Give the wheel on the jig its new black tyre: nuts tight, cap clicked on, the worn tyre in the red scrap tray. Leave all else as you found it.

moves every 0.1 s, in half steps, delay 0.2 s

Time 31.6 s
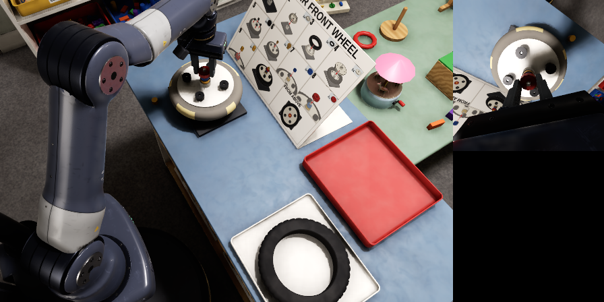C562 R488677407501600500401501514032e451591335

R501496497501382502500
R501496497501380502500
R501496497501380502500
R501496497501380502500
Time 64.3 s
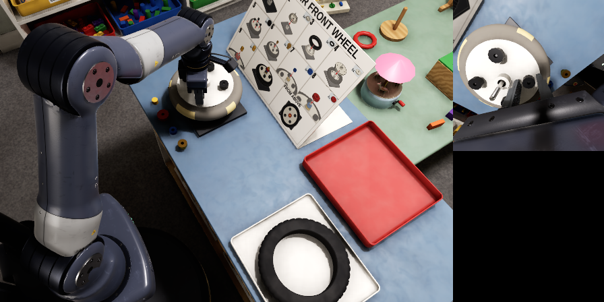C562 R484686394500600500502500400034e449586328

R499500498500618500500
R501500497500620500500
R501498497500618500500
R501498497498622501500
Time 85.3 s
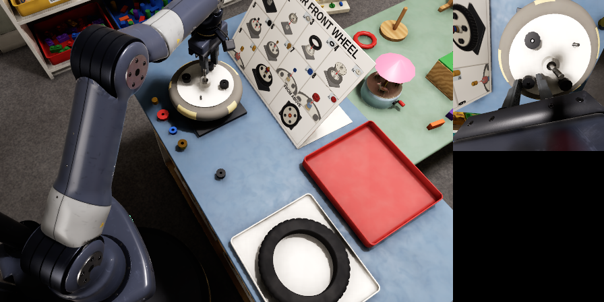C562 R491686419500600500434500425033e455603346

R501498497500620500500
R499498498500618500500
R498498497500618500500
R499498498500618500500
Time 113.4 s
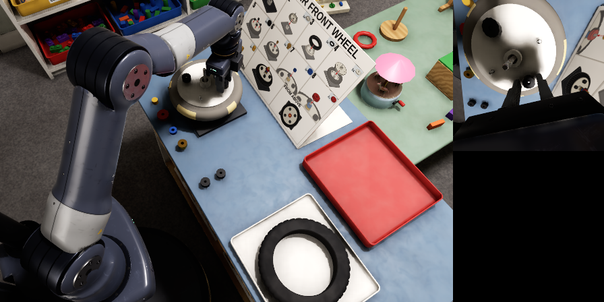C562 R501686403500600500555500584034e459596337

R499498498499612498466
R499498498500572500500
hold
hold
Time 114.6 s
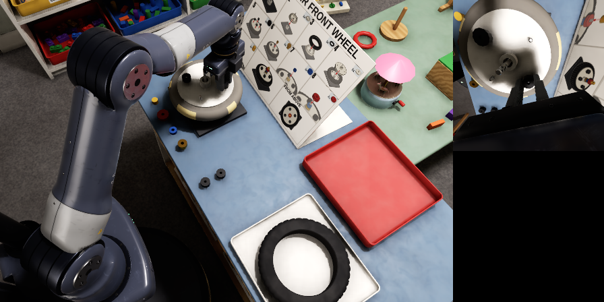C562 R501686404500600500561500579024e459596337

R499498496501380502500
R501498497501382502500
R499498498501380502500
R499498498501382502500
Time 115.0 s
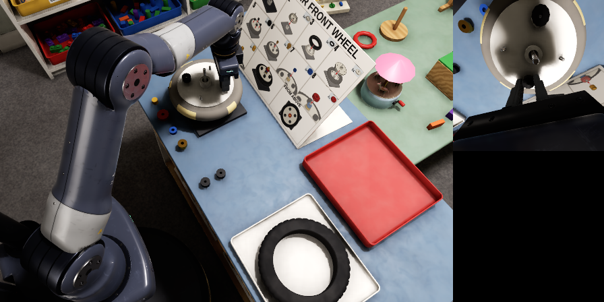C562 R501686403500600500477500597024e459596337

R499498498501382502500
R499498498501382502500
R498498497501380502500
R498498497501380502500
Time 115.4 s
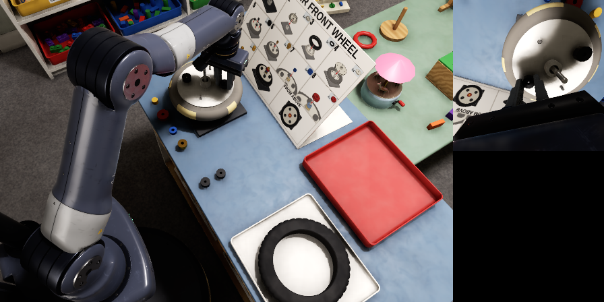C562 R501686403500600500406500533024e459596337

R498498497501382502500
R499498498501382502500
R499498498501380502500
R499498498501380502500
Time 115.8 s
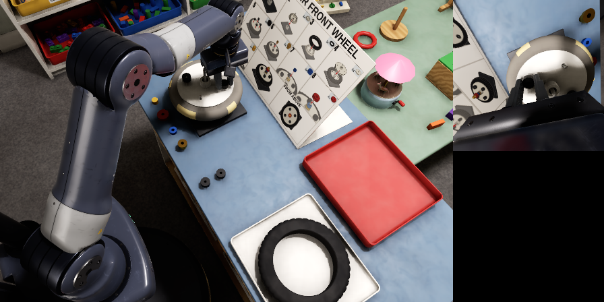C562 R501686403500600500415501448024e459596337

R498498497500380500500
R498498497500382500500
R498498497501382502500
R501498497499382503500
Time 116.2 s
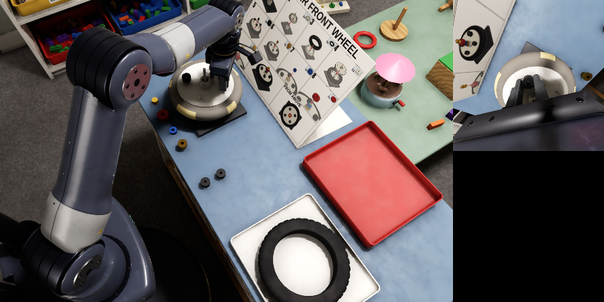C562 R501686404501600500488500401024e459596337

R501498497500390500510
R499498496500432500500
R498498497500472500500
hold
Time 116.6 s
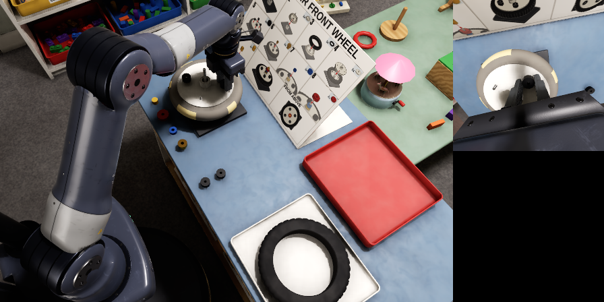C562 R501686404500600500558500419026e459596337

R499498498500510500500
R501498497500550500500
R501498497500594500500
R501498497500614500500
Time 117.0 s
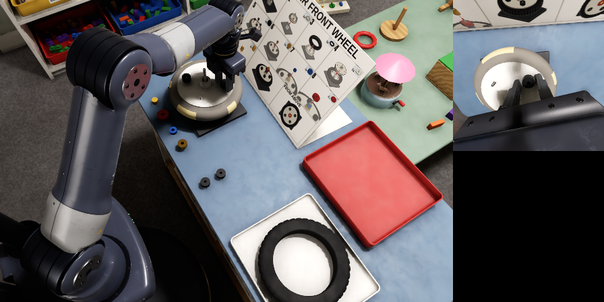C562 R501686403500600500562500422034e459596337

R499498498500618500500
R499498498500622500500
R499498498498622501500
R501498497497620499500
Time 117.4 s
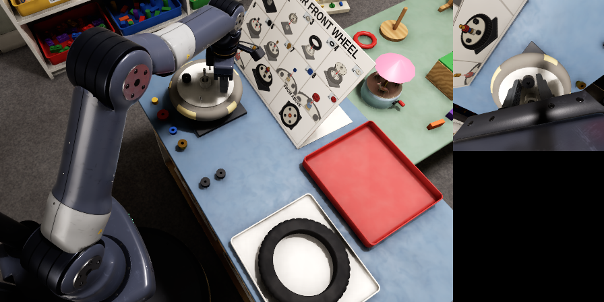C562 R501686404500600500484500401034e459596337

R501498497499618498500
R499498498500620500500
R498498497500618500500
R499498496500620500500
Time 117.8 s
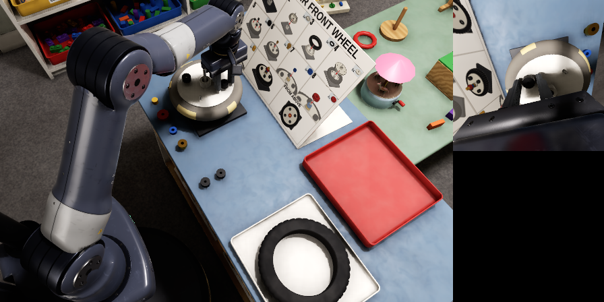C562 R501686404500600500413500451034e459596337

R501498497500620500500
R501498497500620500500
R499498498498620501500
R499498498498618501500
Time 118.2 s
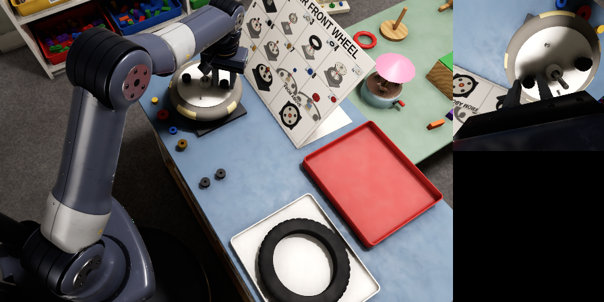C562 R501686403500600500403500526034e459596336

R501498497499620498500
R501498497499618498500
R499498498500618500500
R499500498500620500500
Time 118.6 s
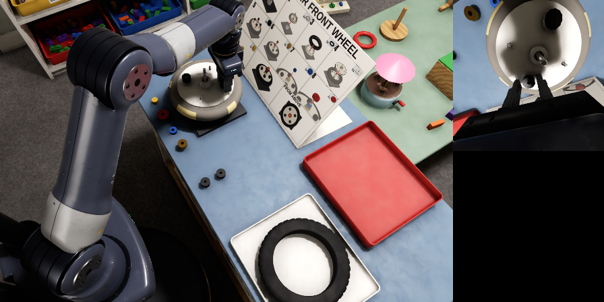C562 R501686403500600500470500595034e459596337

R501498497500612500466
R501498497500570500500
R499498498500524500500
R498498497
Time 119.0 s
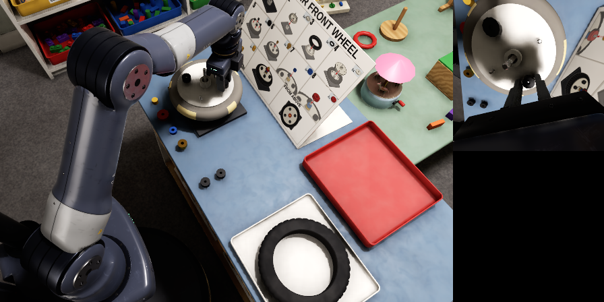C562 R501686403500600500550500587024e459596337

hold
hold
R499498498500450500500
R499498498500402500500
R499498498503382501500
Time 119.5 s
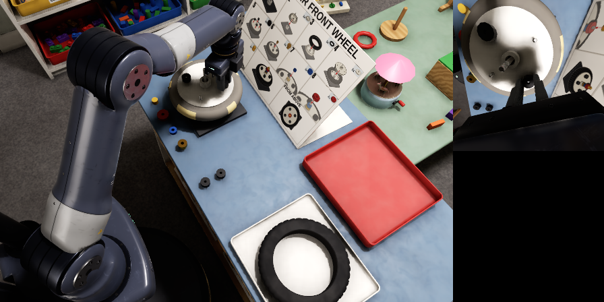C562 R501686403500600500554500584023e459596337

R498498497503382501500
R498498497501382502500
R499498498500380500500
R499496498501382502500
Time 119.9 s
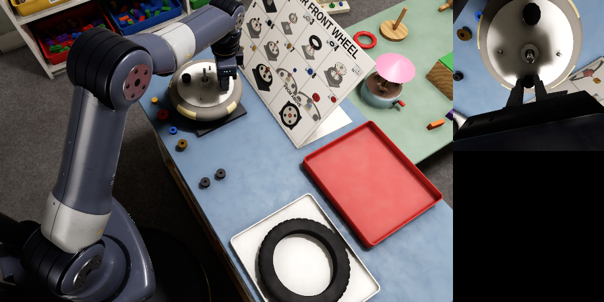C562 R501686403500600500477500597023e459596337

R499496498501380502500
R499496498501380502500
R498496497501380502500
R499496496501382502500
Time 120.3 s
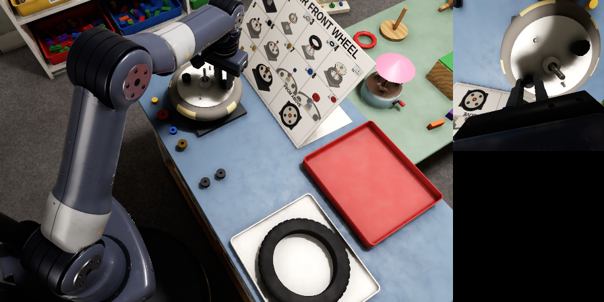C562 R501686404501600500410501543023e459596337

R499496496501380502500
R501496497501382502500
R499496498501380502500
R501496497501382502500
